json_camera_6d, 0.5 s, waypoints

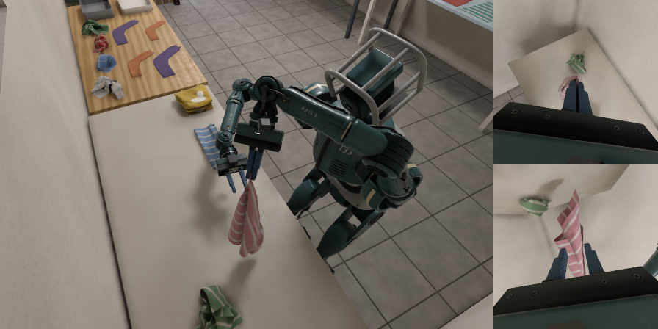R -24 80 1018, 30 82 -49, 95 -23 21, 32. L 12 25 737, -19 96 22, -95 -24 18, 2. Base. Camera 1879, 1 -64 -77
{"right": {"position": [-0.024, 0.080, 1.018], "rotation": [-0.055, 0.525, 0.849, 0.951, -0.231, 0.205], "gripper": 0.032}, "left": {"position": [0.012, 0.025, 0.737], "rotation": [-0.226, 0.175, -0.958, -0.954, -0.236, 0.182], "gripper": 0.002}, "base": [0.000, 0.000, 0.000]}

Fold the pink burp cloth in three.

{"right": {"position": [-0.024, 0.080, 1.018], "rotation": [-0.055, 0.525, 0.849, 0.951, -0.232, 0.205], "gripper": 0.032}, "left": {"position": [0.010, 0.015, 0.726], "rotation": [-0.200, 0.156, -0.967, -0.963, -0.212, 0.165], "gripper": 0.000}, "base": [0.000, 0.000, 0.000]}
